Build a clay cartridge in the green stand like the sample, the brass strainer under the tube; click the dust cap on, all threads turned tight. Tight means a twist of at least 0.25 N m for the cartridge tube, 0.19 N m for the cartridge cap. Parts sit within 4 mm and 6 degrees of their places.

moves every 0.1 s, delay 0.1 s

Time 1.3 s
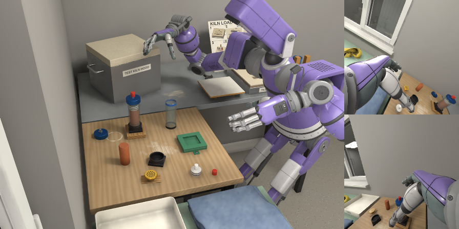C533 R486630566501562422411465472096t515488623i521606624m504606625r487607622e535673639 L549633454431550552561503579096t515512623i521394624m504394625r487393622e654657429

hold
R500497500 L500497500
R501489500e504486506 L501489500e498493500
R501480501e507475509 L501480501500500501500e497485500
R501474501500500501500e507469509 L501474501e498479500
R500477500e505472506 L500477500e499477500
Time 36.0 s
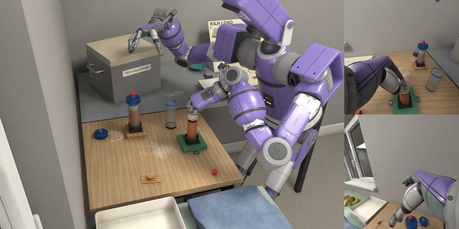C533 R474618544512562422416465459096t515488623i521606624m504606625r487607622e515658628 L518667513478588543589500545002t515466624i516442625m507455563r490457556e578669448

hold
L499503499
L499507499
L500508499
L500507499
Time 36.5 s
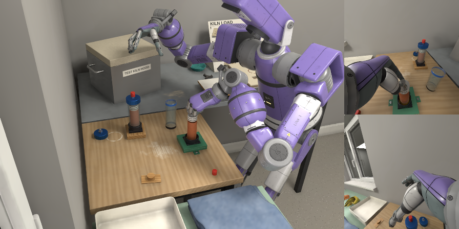C533 R474618544512562422416465459096t515488623i521606624m504606625r487607622e515658628 L517670513478588543589500545002t515466624i516442625m507455563r490457556e580670448

L500504500e503499497
L500502500
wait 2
Lt501494498i501505498
L500500500t499500500i500500501
L500499500t500501500i500499500
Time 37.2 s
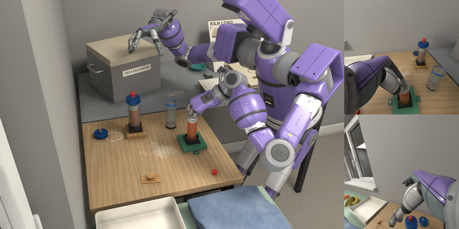C533 R474618544512562422416465459096t515488623i521606624m504606625r487607622e515658628 L518670513478588543589500545003t516466624i516441626m507455563r490457556e581670447

L499498501499501500500t500502500i500499500
L496492506497505501500t500502500i500498499
L492487512495509500500t500503500i499498500
L488488518493513500500t500508500i499491500m500500503r500501504e476479505
L485493521491516500500t500513500i499486500m500501504r500502506e476471501
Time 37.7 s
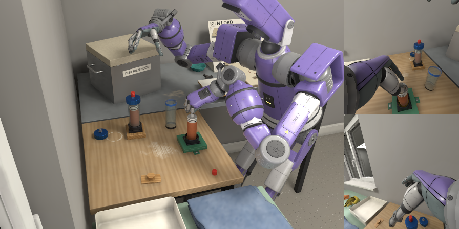C533 R474618544512562422416465459096t515488623i521606624m504606625r487607622e515658628 L515667517483590539594503534011t515471624i515437626m507456564r490458557e574665449

L485496522490517500500t500516500i500483500m499501508r500503507e478472503
L485497522490517500500t500517500i500483500m499501507r500501505
L485499522490517500500t500517500i500483500m500500506r500500504
L485500523490517500500t500518500i500483500
L486501523491517500500t500517499i500484499
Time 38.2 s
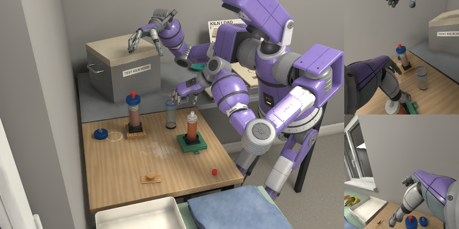C533 R474618544512562422416465459096t515488623i521606624m504606625r487607622e515658628 L507666528493596525600506503051t515498625i515408626m507457573r490460565e563654454

L486501523491517500500r500500501
L485502523491517500500
L485502522491516500500t500501500e483477516
L486504522490516500500e484467512
L486505522490517500500e485462513
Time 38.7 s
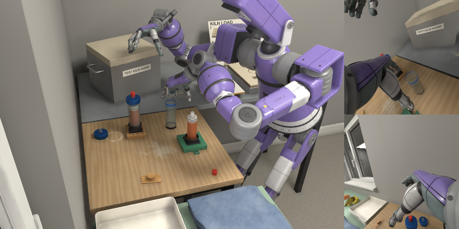C533 R474618544512562422416465459096t515488623i521606624m504606625r487607622e515658628 L500667540499600509596503472066t515509624i515399625m507457574r490460566e554643462

L488507520492515500500e488469514
L490508515494511500500e492477511
L495506508497506500500e496488506
hold
L500500500
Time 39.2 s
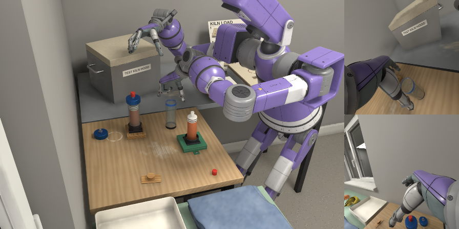C533 R474618544512562422416465459096t515488623i521606624m504606625r487607622e515658628 L496670546501600500590499456066t515509624i515398625m507457574r490460566e550633467

hold
hold
Li501499500m499500504
Lt500501500i504498500m498495523
Lt500503500i507497500m498472544
Lt500503499i507497500m501448543
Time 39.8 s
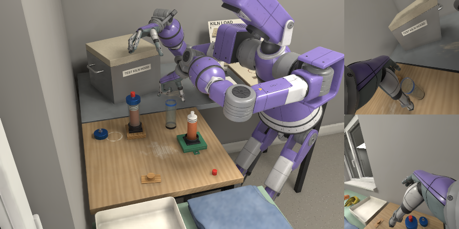C533 R474618544512562422416465459096t515488623i521606624m504606625r487607622e515658628 L496670546500600500590500457072t515510624i520395624m505451601r490460566e550633467

Li502499500m503449525
Li502500500m501465506
Lm500484500
hold
hold
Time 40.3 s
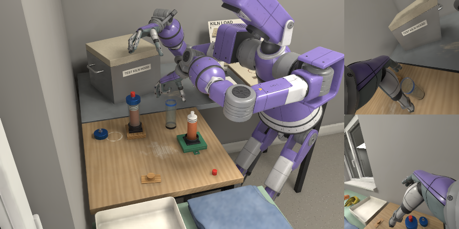C533 R474618544512562422416465459096t515488623i521606624m504606625r487607622e515658628 L496670546500600500590500457096t515512623i524396625m506394625r490460566e550633467

Lm500499500
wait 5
L500506500t500491502i500504501m500504500e500495499
L500512500t500486502i500510501m500509500e501493497
L500516500t500485501i500510500m500512500e501498498
L500516500t500489500i500507499m500512500e501505499
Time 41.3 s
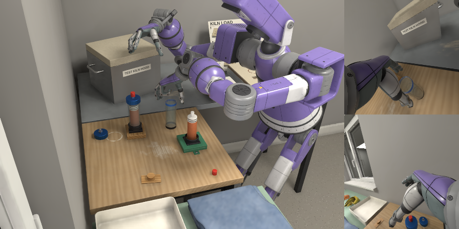C533 R474618544512562422416465459096t515488623i521606624m504606625r487607622e515658628 L496674546500600500590500457080t515499625i524406626m506403625r490460566e550631467

L500515500t500493500i500508499m500512500e501508499
L500513500t500496500i500503500m500505500e501507499
L500507500i500504500m500505500
L501503500t500498500i500501500m500501500
Lt500494500i500503500m500503500r500500498
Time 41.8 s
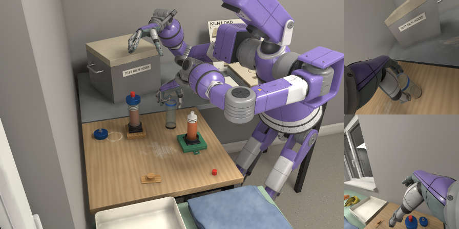C533 R474618544512562422416465459096t515488623i521606624m504606625r487607622e515658628 L496679546500600500590500457063t515492625i524413626m506414625r490460566e551634467

L500500500t500502500i500499500m500501500r500501500
Lt500497500i500503500m500504500r500500499
Li500504500m500505500r500500501
Lm500505500
Lt500497500i500504500m500505500
Lt500497500i500505500m500505500
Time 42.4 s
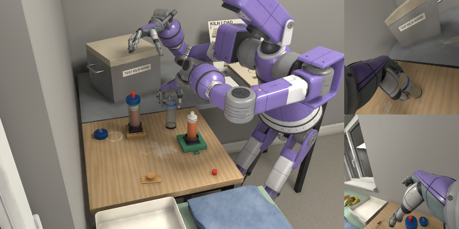C533 R474618544512562422416465459096t515488623i521606624m504606625r487607622e515658628 L496679546500600500590500457053t515487625i524418626m506421626r490460566e551634467

Lt500496500i500505500m500505500
Lt500496500i500505500m500505500
Lt500496500i500505500m500506500
Lt500501500i500505500m500500499
Li500506500
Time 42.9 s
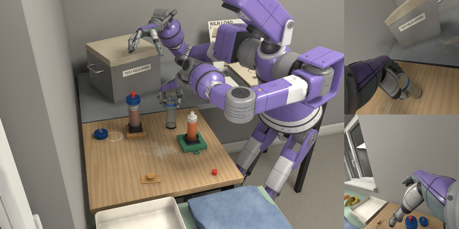C533 R474618544512562422416465459096t515488623i521606624m504606625r487607622e515658628 L496679546500600500590500457044t515485625i524425626m506426626r490460566e551634467

Lt500487498i500505499m500506498r500500499
Lt502474494i499509498m500513497r500500497
L500498500t503465490i498514496m500516495
L500488500r500500497
L500476500t502472493m499515496r500500497e499478499
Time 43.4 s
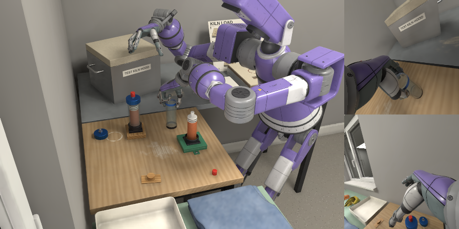C533 R474618544512562422416465459096t515488623i521606624m504606625r487607622e515658628 L496678546500600500590500457041t515482624i524426625m506427625r490460563e550633467

L500464500e500464498
L500456499t503471492m500516495r500500497e502451500
L502452497t503467490i498516496m500517494e506448499
L504451494r500499497e512443498
L508453489500499500500e515454494
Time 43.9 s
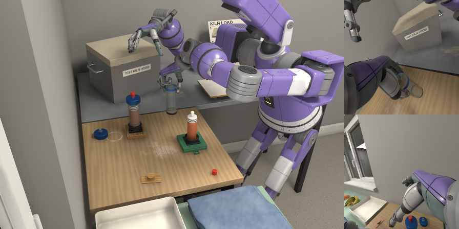C533 R474618544512562422416465459096t515488623i521606624m504606625r487607622e515658628 L497656544500600500590499457040t515482624i524426625m506427625r490459558e553609466

L511454482500498500500r500499498e517469486
L518463472500498500500
L523469464500497500500
L527476459500497500500t502468491r500499499
L528479457500496499500
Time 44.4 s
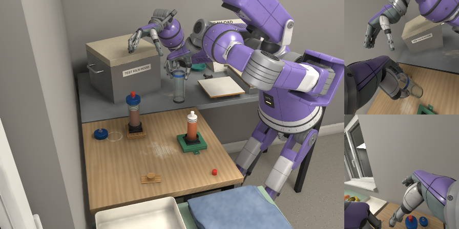C533 R474618544512562422416465459096t515488623i521606624m504606625r487607622e515658628 L507637530499600500592500461040t515482624i523426625m506427625r490458556e564599453

L527486458500496499500
L525494461500497499500e532501469
L517506474500498499500
L508513487
L503512497
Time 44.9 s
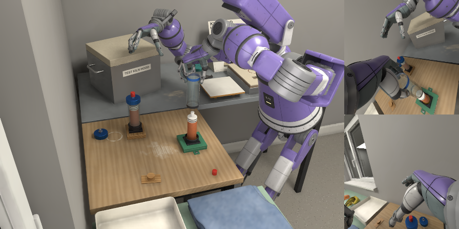C533 R474618544512562422416465459096t515488623i521606624m504606625r487607622e515658628 L517636514500600500594500465040t515482624i523426625m506427625r490458556e577600440

hold
L500501500
hold
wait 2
L499506501498500501500
L499512501497500502500
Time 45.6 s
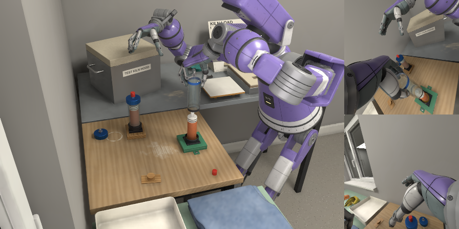C533 R474618544512562422416465459096t515488623i521606624m504606625r487607622e515658628 L517638514500600500594500465040t515482624i523426625m506427625r490458556e577601440

L499517501
L500517501499500501500
L500516501
L500514500
L501515499
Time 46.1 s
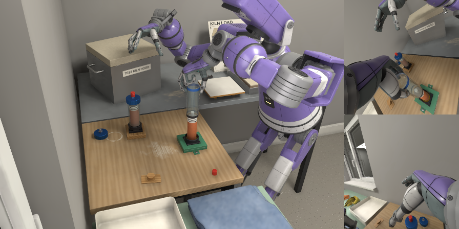C533 R474618544512562422416465459096t515488623i521606624m504606625r487607622e515658628 L517646514498600497594501465040t515482624i523426625m506427625r490458556e575605439

L501517499
L500521499e499507499
L500525499
L500530499
L500530500
